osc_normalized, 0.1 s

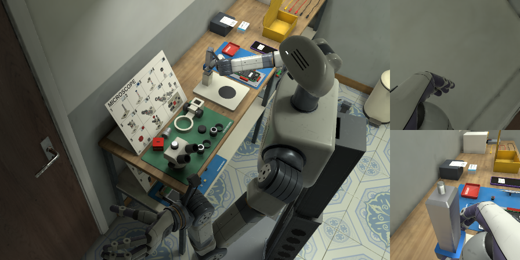R 458 -610 943, 61 -17 -77, -26 -96 0, 41, tips 15 19 124, 23 75 125, 6 75 125, -10 43 56, -22 42 51. L 416 523 1480, 95 27 17, 32 -88 -35, 96, tips 15 12 123, 21 -106 124, 4 -106 125, -13 -107 122, -28 -104 102. Base. Camera 187 784 2241, 14 -59 -79, -96 -27 4

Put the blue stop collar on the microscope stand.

[-0.001, 0.001, -0.043, 0.000, 0.000, 0.000, 0.45, 0.000, 0.000, 0.000, 0.000, 0.000, 0.000, 0.000, 0.000, 0.000, 0.000, 0.000, 0.000, 0.000, 0.000, 0.000, 0.000, 0.000, 0.000, 0.000, 0.000, 0.000, -1.00, 0.000, 0.000, 0.000, 0.000, 0.000, 0.000, 0.000, 0.000, 0.000, 0.000, 0.000, 0.000, 0.000, 0.000, 0.000, 0.000, 0.000, 0.000]
